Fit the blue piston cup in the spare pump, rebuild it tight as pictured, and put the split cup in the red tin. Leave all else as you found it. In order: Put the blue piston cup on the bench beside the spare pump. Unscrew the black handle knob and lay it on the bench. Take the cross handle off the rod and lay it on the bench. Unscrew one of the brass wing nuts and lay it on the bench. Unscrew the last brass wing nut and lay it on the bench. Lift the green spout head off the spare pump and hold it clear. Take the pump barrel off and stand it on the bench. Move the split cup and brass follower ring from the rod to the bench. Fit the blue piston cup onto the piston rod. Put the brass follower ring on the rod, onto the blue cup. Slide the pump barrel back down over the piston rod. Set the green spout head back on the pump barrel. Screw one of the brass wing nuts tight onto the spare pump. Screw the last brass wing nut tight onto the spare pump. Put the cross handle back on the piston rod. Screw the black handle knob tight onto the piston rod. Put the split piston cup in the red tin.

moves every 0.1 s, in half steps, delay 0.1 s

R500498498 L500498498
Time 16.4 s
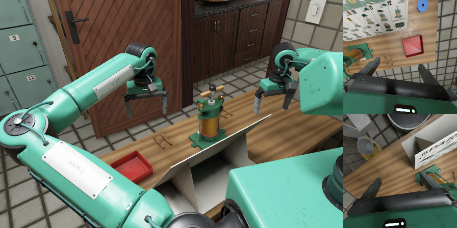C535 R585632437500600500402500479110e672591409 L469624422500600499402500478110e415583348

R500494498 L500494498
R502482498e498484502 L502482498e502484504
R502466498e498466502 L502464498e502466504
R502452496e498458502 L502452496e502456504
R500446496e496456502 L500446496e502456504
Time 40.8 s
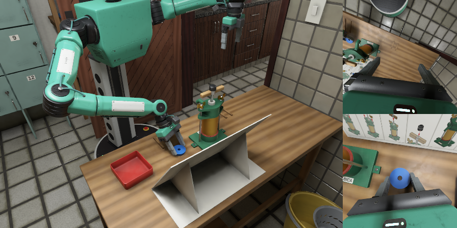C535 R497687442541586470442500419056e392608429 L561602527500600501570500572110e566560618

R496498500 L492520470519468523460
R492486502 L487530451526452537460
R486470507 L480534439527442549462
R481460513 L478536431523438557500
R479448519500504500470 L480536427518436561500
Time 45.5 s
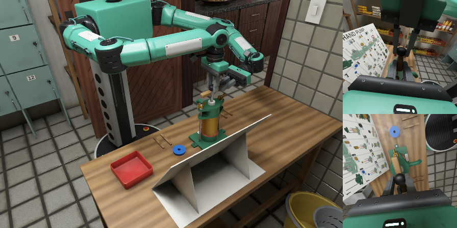C535 R532623463500600500451500587029e441576445 L540627470420526447445499583017e563602590

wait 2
R496498500500488500500
R496498500500474500500
R496498502500456498500
R496496502500438498500
R496496500500416500500
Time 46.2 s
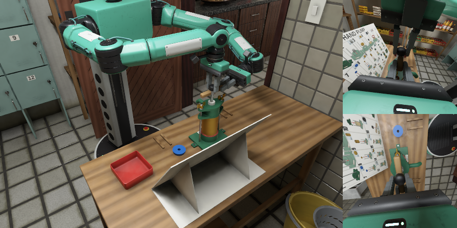C535 R532623463500600500436500577029e441576445 L540627470420526446444499583017e563602590

R498498500500398500500
R498496500500392500500
R496496508500382500500
R492496506500378500500
R490498505500376502500
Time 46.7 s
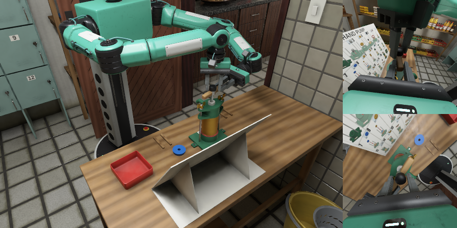C535 R533623463501600500400501500040e441577445 L538627470420526445443499582023e564603591

R496502496500382502500
R496502498500386502500
R496502500498388500500
R496502500498388500500
R498502498498390500500
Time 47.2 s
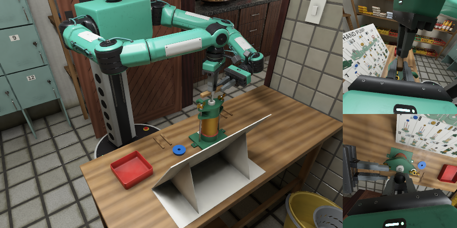C535 R532622463500600501455501411028e441577445 L540627470420526447445499583017e563602590

R498502498498390500500
R498502500498390500500
R500502500498390498500
R500502500500392498500
R500502500500390498500
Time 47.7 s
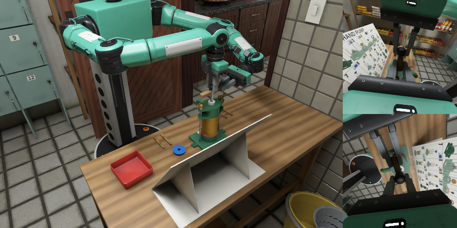C535 R532622463499600500555501416028e441577445 L540627470419526447445499583017e563602589

R498502502498390498500
R498502502498390498500
R498502502500390498500
R500502502500392498500
R498502502500390498500
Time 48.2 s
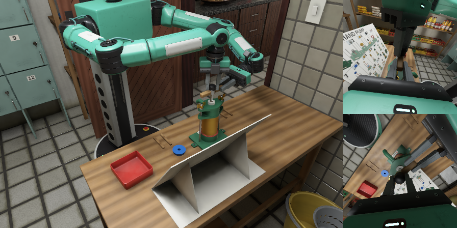C535 R532622463499600499600501505028e441577445 L540627470419526447445499583017e563602589

R498502502500390498500
R498502502502390500500
R498502502502390500500
R496502502502390498500
R496502502502398498510
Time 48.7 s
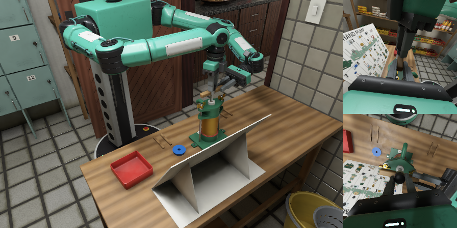C535 R532622463500600499545501589028e442577445 L540627470419526447445499583017e563602590

R496502500502436500500
hold
hold
R498498502500508500500
R498498502500550500500
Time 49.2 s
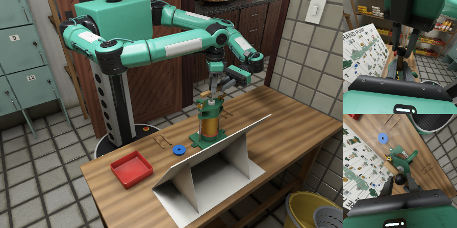C535 R532623463500600500497500600038e441578445 L540627470419526447445499583017e563602590

R496498500500594500500
R496498500500612500500
R496498500500616500500
R498498500500616500500
R498498500500618500500
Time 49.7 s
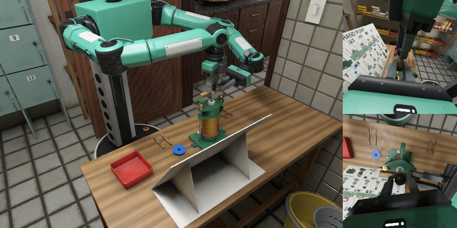C535 R532623463500600500571500571038e441577445 L540627470419526447445499583017e563602590

R498498502500618500500
R496498500500616500500
R496498500500616500500
R496498500500618500500
R498498500500616500500
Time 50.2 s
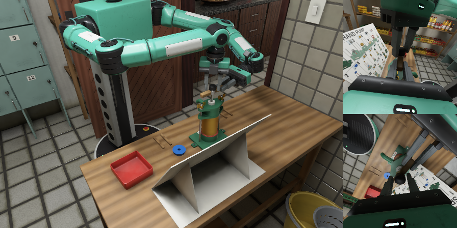C535 R532623463499600500595501467038e441577445 L540627470419526447445499583017e563602590

R498498500500616500500
R498498502500616500500
R496498502500618500500
R496498500500616500500
R498498500500616500500
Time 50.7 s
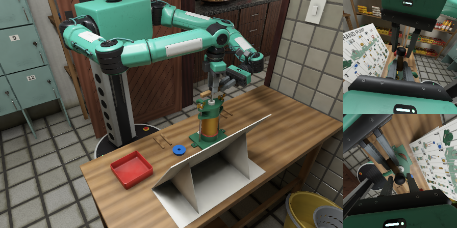C535 R532623463499600501512501401038e441577445 L540627470419526447445499583017e563602590

R498498500500616500500
R496498500500616500500
R496498500500616500500
R498498500500616502500
R498500500500616502500
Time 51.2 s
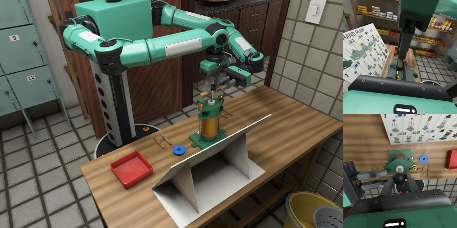C535 R532623463500600501417501445038e441577445 L540627470419526447445499583017e563602590

R496498500500616500500
R496498502500618500500
R498498500500618500500
R498498500500616500500
R496498500500608500481
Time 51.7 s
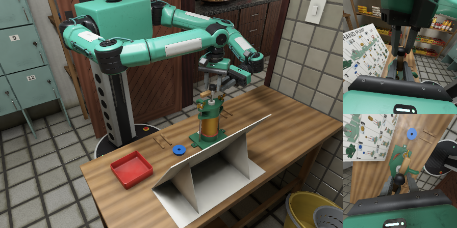C535 R532623463500600500414500551038e441577445 L540627470419526447445499583017e563602590

R496498500500568500500
hold
hold
R498498500500500500500
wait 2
R498498502500450500500
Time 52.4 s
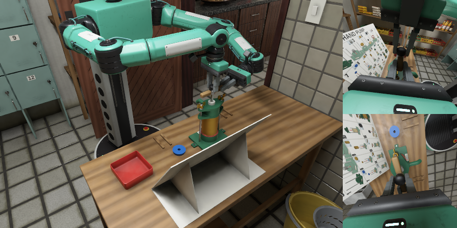C535 R532623463500600500451500587029e441577445 L540627470420526447445499583017e563602590

R498498502500400500500
R496498502500386500500
R496498502500384500500
R496498502500384500500
R496498502500384500500
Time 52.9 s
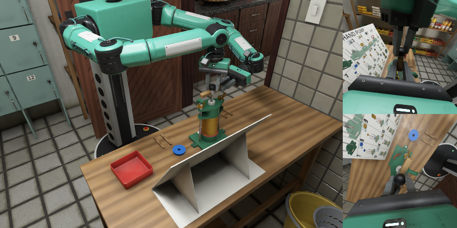C535 R532623463500600500403500524029e441577445 L540627470419526447445499583017e563602590

R496498502500382500500
R496498502500384500500
R496498500500384500500
R496498500500382500500
R496498500500384500500
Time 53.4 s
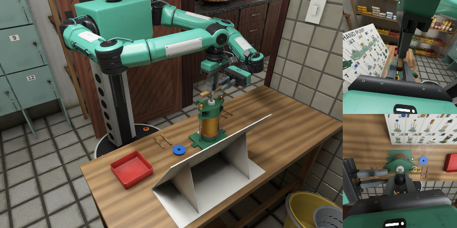C535 R532622463500600500445500417029e441577445 L540627470419526447445499583017e563602590

R496498500500384500500
R496498500500384500500
R496498500500382500500
R496498500500382500500
R496498498500384500500
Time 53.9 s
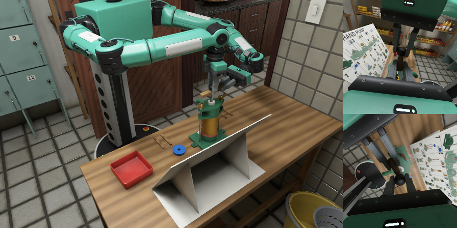C535 R532622463500600500540500408029e441577445 L540627470419526447445499583017e563602590

R496498498500384500500
R496498498500382500500
R496498500500384500500
R496498500500384500500
R498498498500384500500
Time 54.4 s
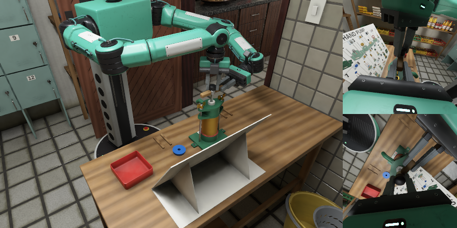C535 R532622463500600500600500496029e441577445 L540627470420526446444499583017e563602590

R498498498500384500500
R498498500500382498500
R498498500500384498500
R498498500500382500500
R498498500500392500510
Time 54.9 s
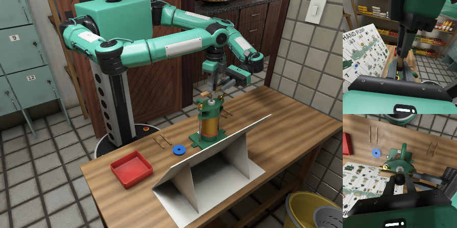C535 R532622463500600499548501588029e441578445 L540627470420526446444499583017e563602590

R498498500500432500509
hold
hold
R496498502500508500500
R496498500500548500500
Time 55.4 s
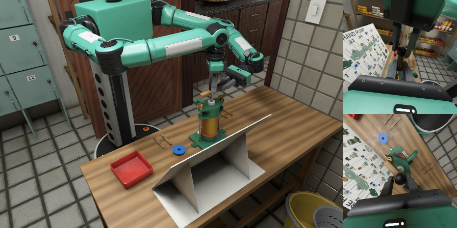C535 R532622463500600500497500600038e441578445 L540627470419526447445499583017e563602590

R498498500500594500500
R498498500500614500500
R496498500500616500500
R496498500500616500500
R496498500500616500500
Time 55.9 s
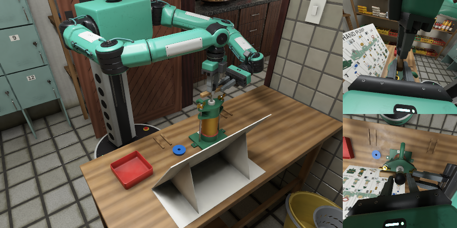C535 R532622463499600499571501571038e442577445 L540627470419526447445499583017e563602590

R498498502500618500500
R498498500500618500500
R496498500500616500500
R496498500500616500500
R498498502500616500500
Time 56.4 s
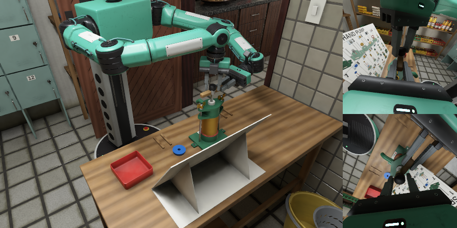C535 R532622463499600500595501468038e442577445 L540627470419526447445499583017e563602590

R498500502498616500500
R496500500498618500500
R496498500500618500500
R498496500500616498500
R498498500500616500500
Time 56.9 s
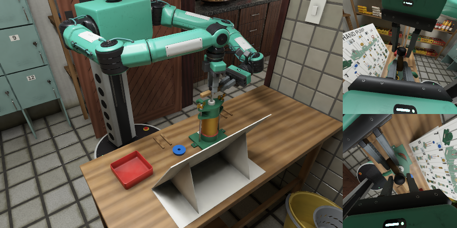C535 R532622463499600500501500400038e441577445 L540627470419526447445499583017e563602590

R496498500500616500500
R498498500500616500500
R498498500500616500500
R498498500500616500500
R496498500500616500500
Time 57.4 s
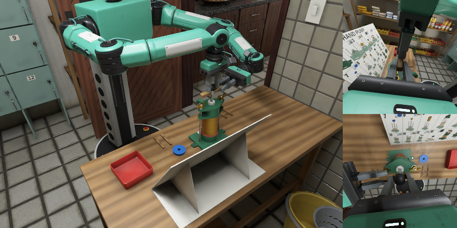C535 R532622463500600501416500445038e441577445 L540627470419526447445499583017e563602590

R496498500500616500500
R496498500500616500500
R498498502500616500500
R498498502500616500500
R498498500500608500482
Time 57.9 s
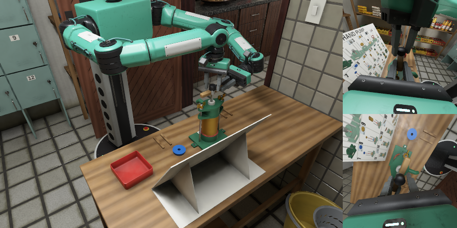C535 R532622463501600500420501560038e441577445 L540627470419526447445499583017e563602590

R496498500502568500500
hold
R496498500500504500500
hold
R498498500
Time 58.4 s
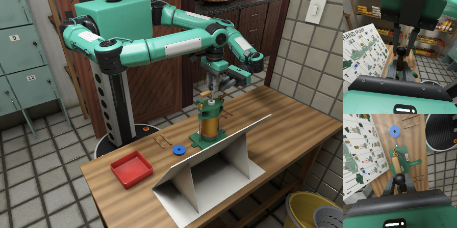C535 R532622463501600500451501587029e441577444 L540627470419526447445499583017e563602590

hold
hold
R496498500500450500500
R496498500500400500500
R496498500500384500500
R498498500500384500500
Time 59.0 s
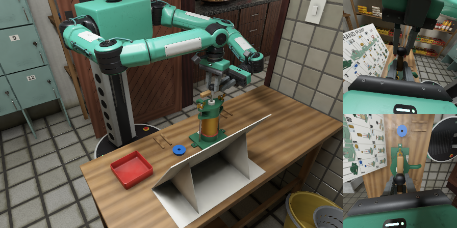C535 R532622463501600500423501563029e441577444 L540627470419526447445499583017e563602590

R496498500500384500500
R496498502500384500500
R496498500500384500500
R496498500500382500500
R496498500498384500500
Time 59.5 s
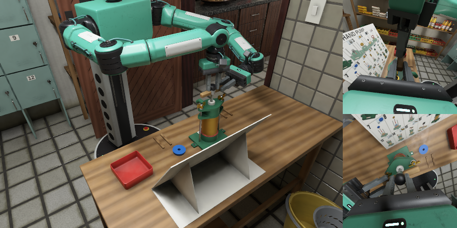C535 R532622463500600501409501458029e441577445 L540627470419526447445499583017e563602590

R496498500498384500500
R496498500500382500500
R496498500500382500500
R496498500498384500500
R496498500498384500500
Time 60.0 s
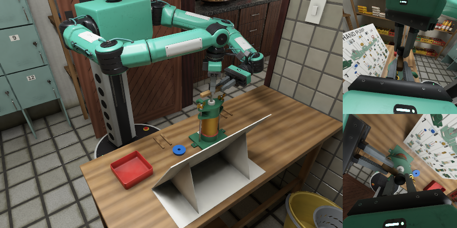C535 R532622463500600501498501400029e441578445 L540627470419526447445499583017e563602590

R496498498500384500500
R496498498500384500500
R496498500500384498500
R498498500500384498500
R498498498500382498500
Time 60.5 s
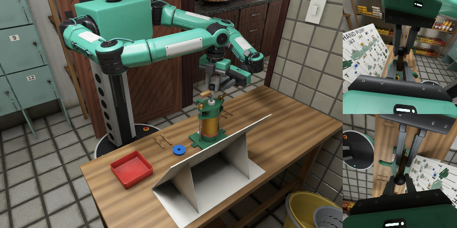C535 R532622463499600500588501453029e441578445 L540627470419526447445499583017e563602590

R498498500500382498500
R498498500500384498500
R498498500500382498500
R498498500500384498500
R498498500500384498500
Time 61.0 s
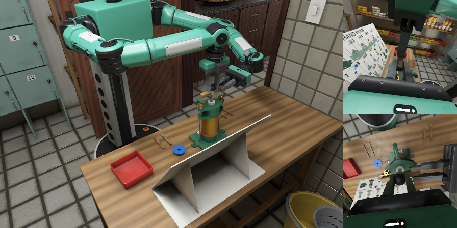C535 R532622463500600500581501559029e441578445 L540627470420526447445499583017e563602590

R498498500500384498500
R498498500500390500510
R498498500500432500509
hold
R496498502500496498500
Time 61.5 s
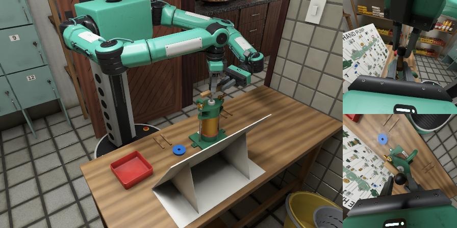C535 R532622463500600499498501600038e441577445 L540627470419526447445499583017e563602590

R496498502500508500500
R498498500500550500500
R498498500500594500500
R496498500500614500500
R496498500500616500500
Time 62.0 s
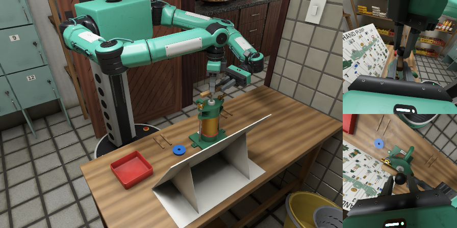C535 R532622463500600499533501594038e441577445 L540627470419526447445499583017e563602590

R498498500500616500500
R498498502500616500500
R496498502500616500500
R496498500500616498500
R498498500500616498500
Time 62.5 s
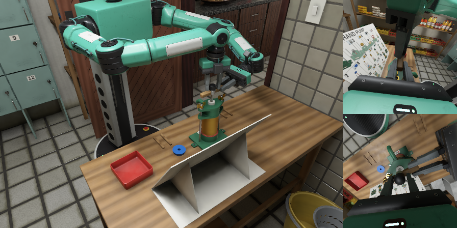C535 R532622463499600499599501512038e442577445 L540627470419526447445499583017e563602590

R498498500500616500500
R496498500500618500500
R496498500500618500500
R498498500500616500500
R498498502500616500500
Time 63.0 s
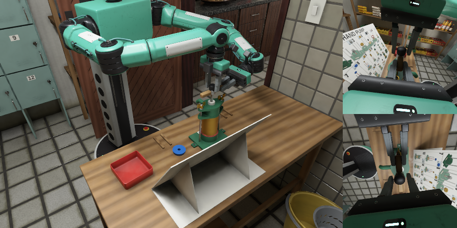C535 R532622463499600500554500416038e441577445 L540627470419526447445499583017e563602590

R496498502500616500500
R496498500500616500500
R498498500500618500500
R498498500500616500500
R498498500500616500500
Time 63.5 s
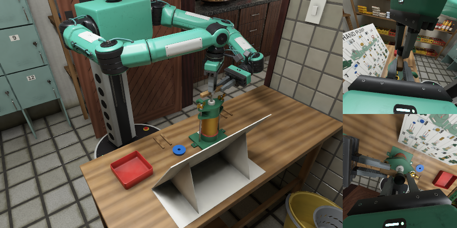C535 R532622463500600501439500420038e441577445 L540627470419526447445499583017e563602590

R496498500500616500500
R496498500500616500500
R498498500500616500500
R498498500500616500500
R498498500500618500500
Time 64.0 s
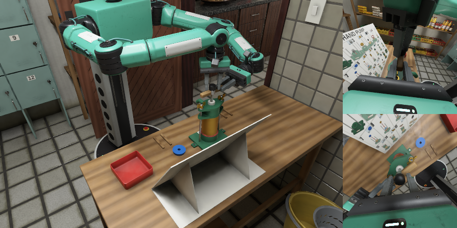C535 R532622463501600501400500508038e441577445 L540627470419526447445499583017e563602590

R496498500500618502500
R496498502500608502482e502492504
R498498502500566500500
R498498500500524500500
hold
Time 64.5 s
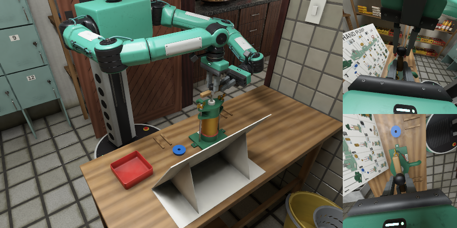C535 R532622463500600500449500586029e441576445 L540627470419526447445499583017e563602590

hold
hold
R498498500500450498500
R498498500500400498500
R498498500500384498500
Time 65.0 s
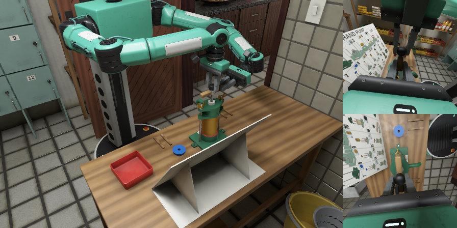C535 R532622463500600500422500563029e441576445 L540627470419526447445499583017e563602590

R498498500500384498500
R498498500500384498500
R496498502500384498500
R496498502500384498500
R496498500500384500500
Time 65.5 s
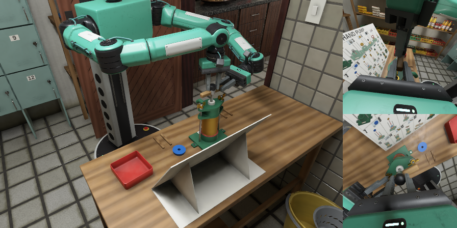C535 R532622463500600500405500469029e441576445 L540627470419526447445499583017e563602590

R496498500500382500500
R496498500500382500500
R496498500500384500500
R496498500500384500500
R496498500500382500500
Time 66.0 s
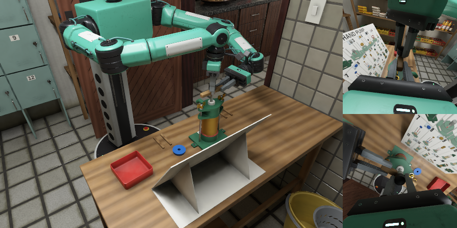C535 R532622463500600500486500401029e441577445 L540627470419526447445499583017e563602590

R496498500500384500500
R496498500500384500500
R496498498500384500500
R496498498500384500500
R496498498500384500500
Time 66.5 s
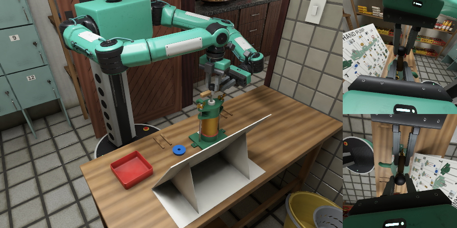C535 R532622463500600500583500444029e441577445 L540627470420526447444499583017e563602590

R498498500500384500500
R498498500500384500500
R498498500500382500500
R496498500500384500500
R496498500500384498500
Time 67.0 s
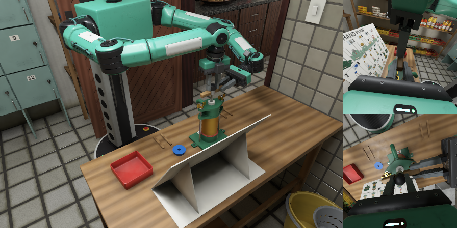C535 R532622463500600500587500550029e441577445 L540627470420526447445499583017e563602590

R498498500500384498500
R498498500500382500500
R498498500500392500510
R498498500500434498509
R498498500500476498500
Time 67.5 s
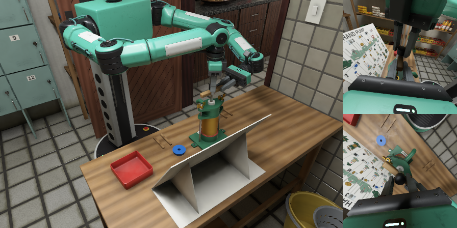C535 R532622463500600500502500600039e441577445 L540627470419526447445499583017e563602590

hold
R496498502500508500500
R496498502500548500500
R496498500500590502500
R498498500500608502500
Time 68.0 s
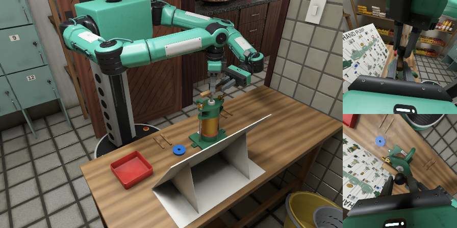C535 R532622463500600500522500598038e441577445 L540627470419526447445499583017e563602590

R498498500500610500500
R496498500500610500500
R496498500500610500500
R498498500500612500500
R498498500500612500500
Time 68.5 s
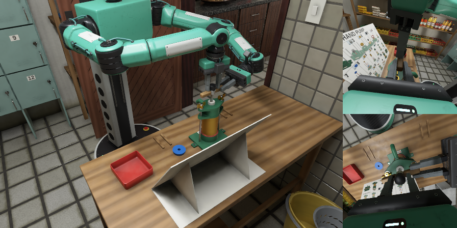C535 R532622463499600500596501529038e441577445 L540627470419526447445499583017e563602590

R498498500500612500500
R496498500500610500500
R496498502500610500500
R496498500500610500500
R498498500500610500500
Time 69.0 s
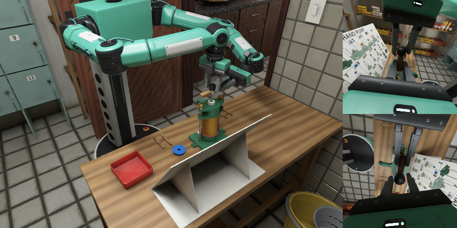C535 R532622463499600500572501431038e441577445 L540627470419526447445499583017e563602590

R498498500500612500500
R498498502500612500500
R496498500500610500500
R496498500500610500500
R498498500500612500500
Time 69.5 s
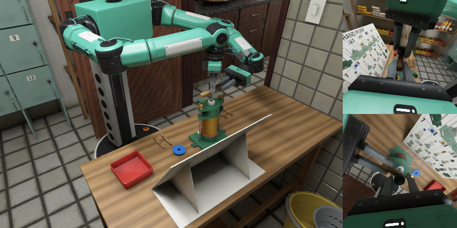C535 R532622463500600501475501403038e441577445 L540627470419526447445499583017e563602590

R498498500500612500500
R496498500500612502500
R496498500500610502500
R498498502500610500500
R498498502500610500500
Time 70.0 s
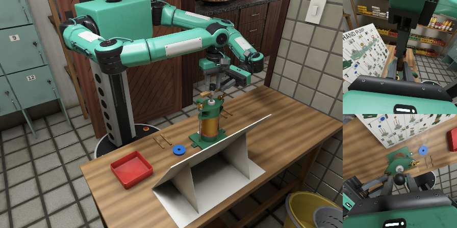C535 R532622463500600501403500475038e441577445 L540627470419526447445499583017e563602590

R496498500500602500482
R498498500500564500500
R498498500500522500500
hold
hold
